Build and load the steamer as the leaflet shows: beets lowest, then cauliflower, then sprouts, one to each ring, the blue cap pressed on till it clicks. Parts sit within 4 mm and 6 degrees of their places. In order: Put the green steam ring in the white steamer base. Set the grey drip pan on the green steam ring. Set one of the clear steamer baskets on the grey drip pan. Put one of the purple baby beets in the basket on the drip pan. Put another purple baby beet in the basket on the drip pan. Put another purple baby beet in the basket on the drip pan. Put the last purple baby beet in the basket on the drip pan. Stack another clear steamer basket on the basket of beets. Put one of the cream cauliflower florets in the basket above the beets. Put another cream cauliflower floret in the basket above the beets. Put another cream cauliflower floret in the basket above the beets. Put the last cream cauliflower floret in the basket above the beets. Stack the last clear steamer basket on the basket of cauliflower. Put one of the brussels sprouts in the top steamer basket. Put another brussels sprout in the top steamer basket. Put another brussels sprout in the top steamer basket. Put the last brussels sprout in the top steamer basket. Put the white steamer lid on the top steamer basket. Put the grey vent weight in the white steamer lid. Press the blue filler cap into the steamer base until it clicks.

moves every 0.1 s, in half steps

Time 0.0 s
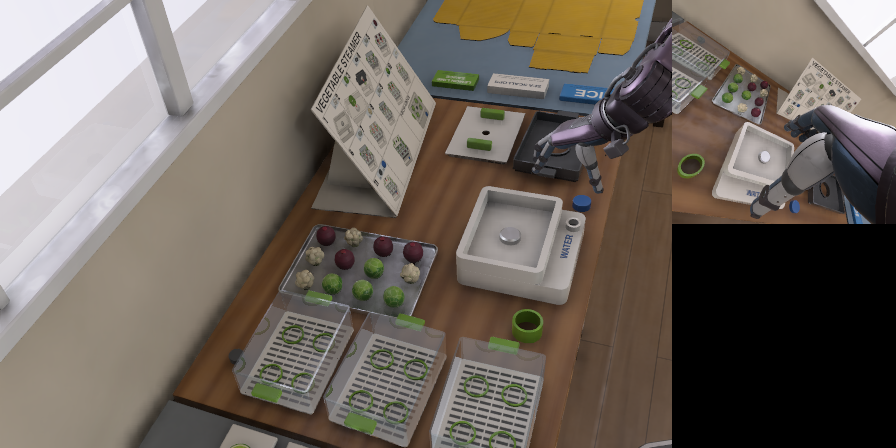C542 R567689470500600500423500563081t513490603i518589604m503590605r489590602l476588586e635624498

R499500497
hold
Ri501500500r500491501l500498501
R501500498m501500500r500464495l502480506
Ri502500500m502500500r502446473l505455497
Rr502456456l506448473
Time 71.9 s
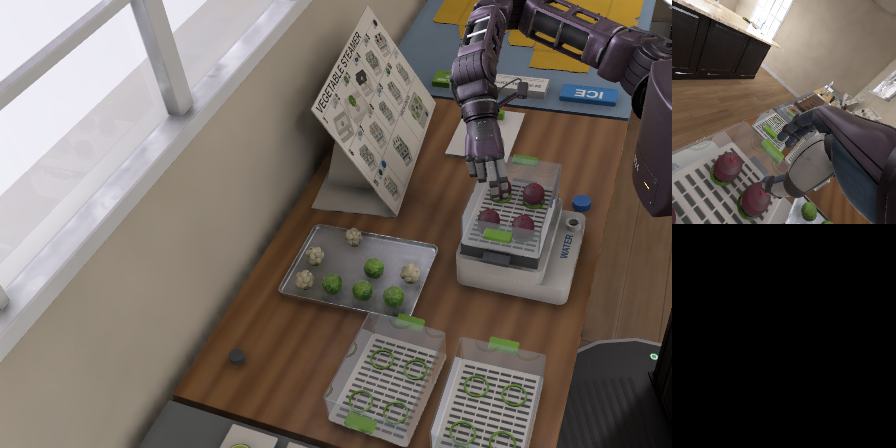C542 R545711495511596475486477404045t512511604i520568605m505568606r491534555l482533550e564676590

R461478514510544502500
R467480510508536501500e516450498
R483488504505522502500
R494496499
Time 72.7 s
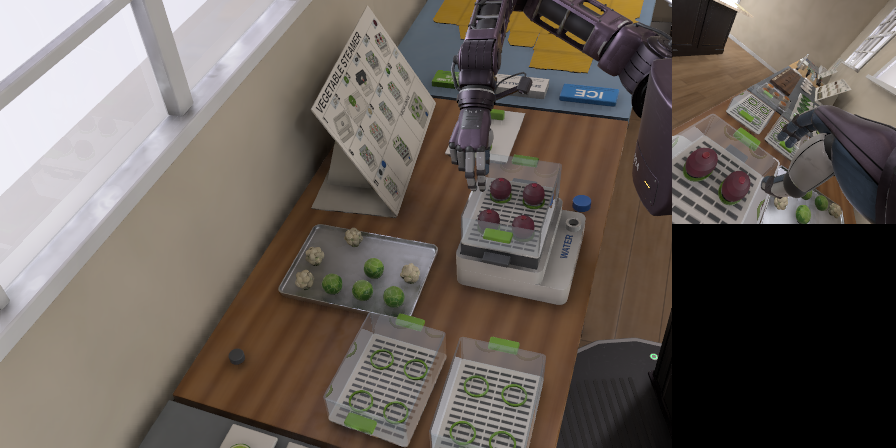C542 R539708497505597478466481408045t512511604i520568605m505568606r491534556l482533550e568667590

B509520521
B515534536
B519545547
B521553554
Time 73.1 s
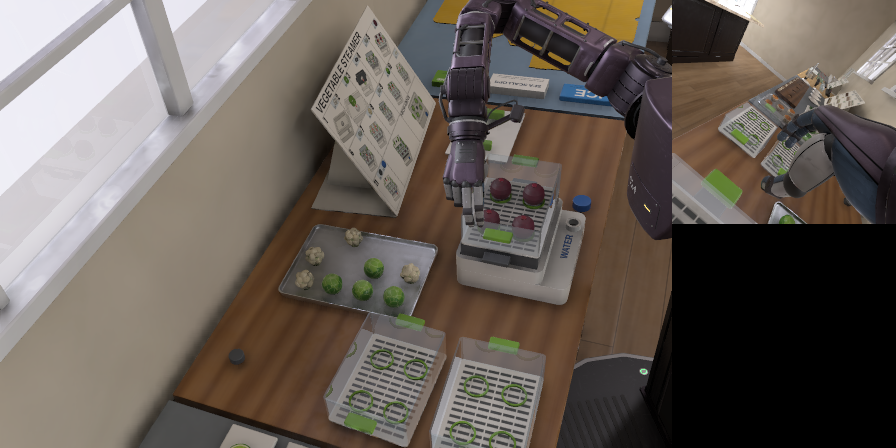C542 R533708470507597479476481405045t512511604i520568605m505568606r491534556l482533550e554666570

B521554555
B520549551
B516539541
B512527529
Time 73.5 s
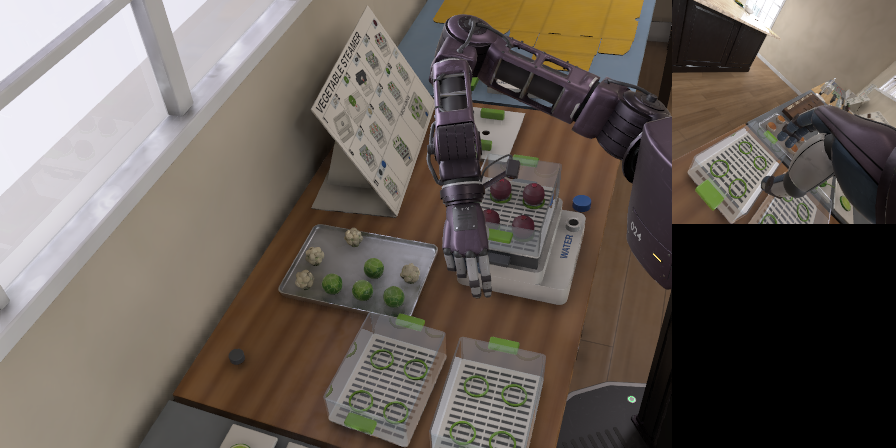C542 R531708436510597480489481402045t512511604i520568605m505568606r491534556l482533550e537667537

B505512514
hold
R502498510498500499500
hold
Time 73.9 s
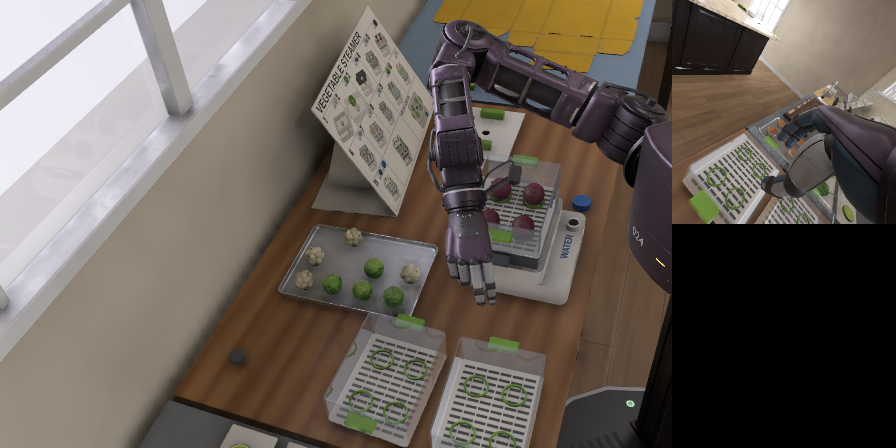C542 R531708435511597480491480402045t512511604i520568605m505568606r491534556l482533550e535667531

hold
hold
hold
hold
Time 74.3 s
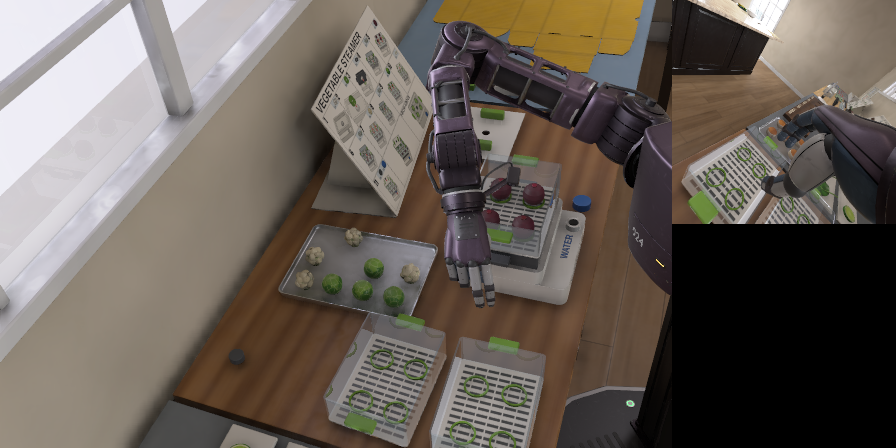C542 R531708434511597480491481402045t512511604i520568605m505568606r491534556l482533550e535667531

R487508501504516502500t500505500i500495500m500495500
R470518500506532501500t500512500i500488500m500488500
R457524499509546500500i500488500m500487500
R452526501511552500500t500502500i500497500m500497500
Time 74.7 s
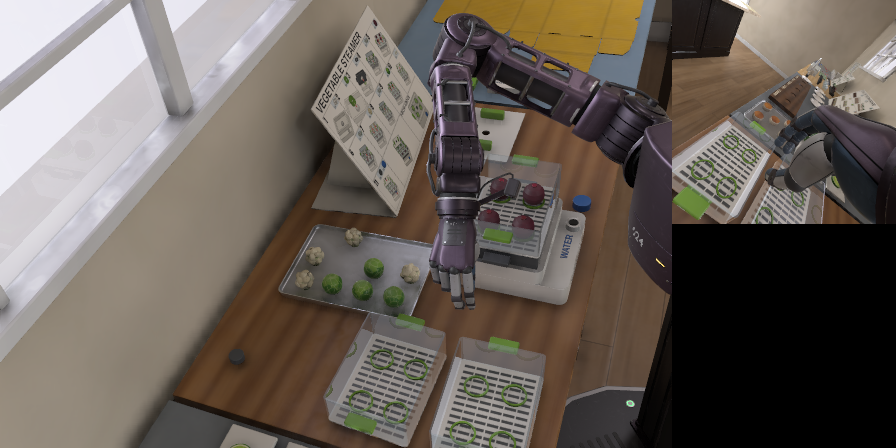C542 R525711434507598482472485405027t512520605i520559605m505559606r491534556l482533550e536663530

R449528502513556501500t501505499i500497499m500497499r500500499l500500499
R446530503513558499500t500503500i500497500m500497500r501500500l501500500
R445530502512558499500m500496500r501500500e491484461
R445530502511558496500t500499500i500501500m500499500r500500501e488490458
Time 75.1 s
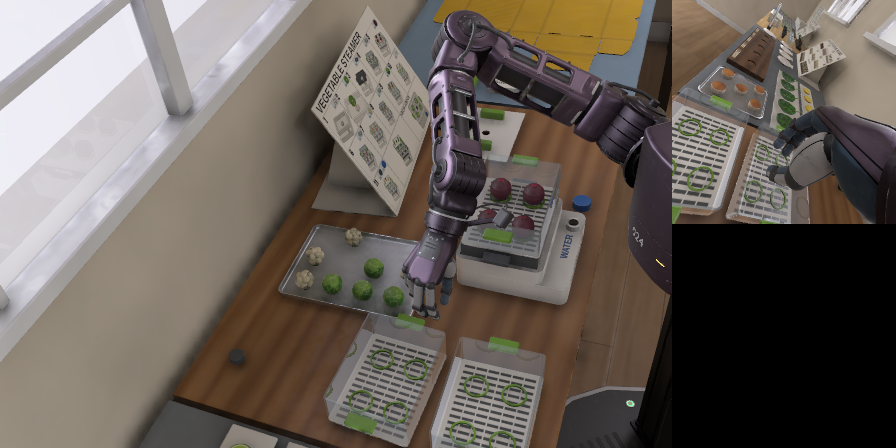C542 R514718435503599488437493423019t513523604i520555605m505555606r492534555l482533550e535658523

R445530502511558496500t500505499i499498499m500497499r499500499e484496452
R445530502511556496500t500499500i500499500m500499500r499500500e482500451
R443530501511556494500t500504499i500497500m500497499
R445530502510558493500t501507498i500496499m500496498r500500498l500500498
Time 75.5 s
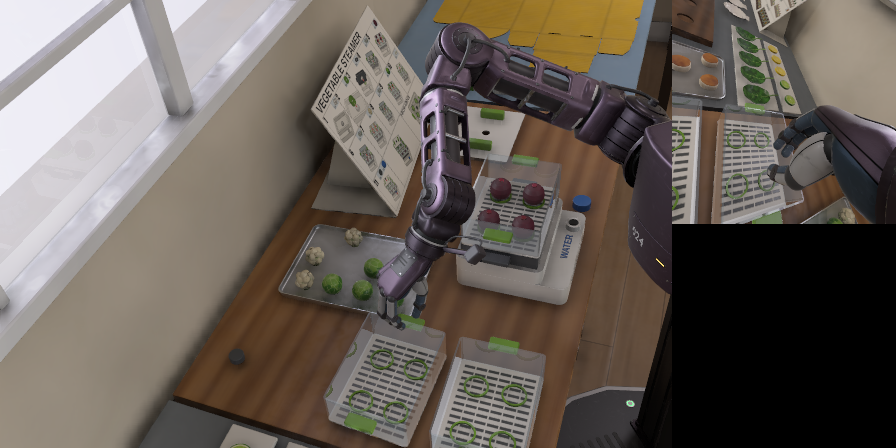C542 R500725436504600495409502459015t513525604i520554605m505553605r491534555l482533550e531658513

R445530502508558492500t501511497i499494499m500495498
R446530505507556490500t500498501i500501501m500502501r500500501l500500501
R446530505507556490500m500504502r500500502e485520443
R446530503504556491500e488520442
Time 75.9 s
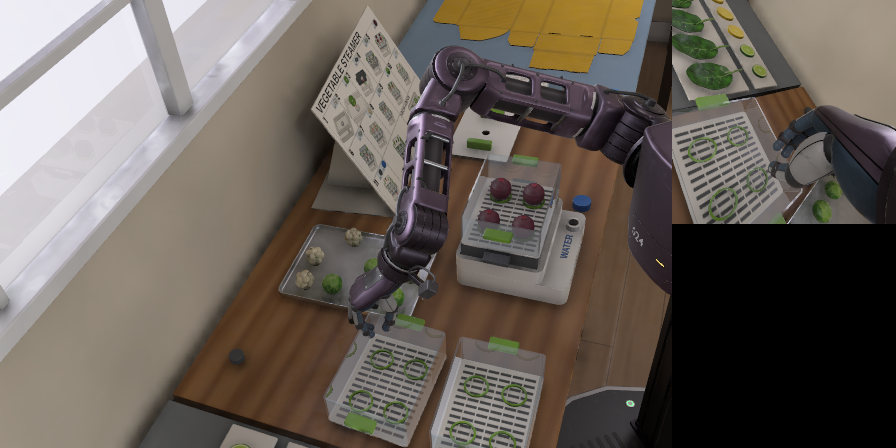C542 R489731437510599497401510498014t513527604i520553606m505553605r492533556l482533550e528662502

R445530502504556491500e489526441
R446530505502556490500
R451526502502550490500
R462520503501540492500
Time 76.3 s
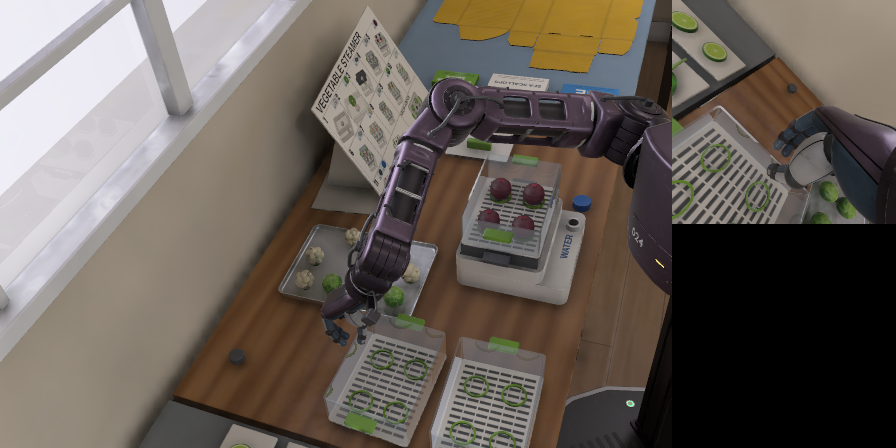C542 R479737438516599494407517532016t513525604i520554606m505554605r492534556l482533550e526669490

R480512500500524496500
R496502500
hold
R503498499
